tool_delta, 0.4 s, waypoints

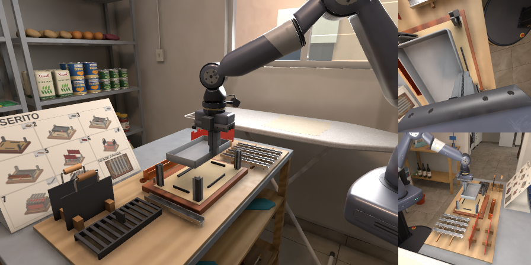R 42 283 680, 1 100 0, 81 -1 -58, 3. Base. Camera 427, 0 31 95, 100 1 0

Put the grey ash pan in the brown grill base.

R507498500502500500497
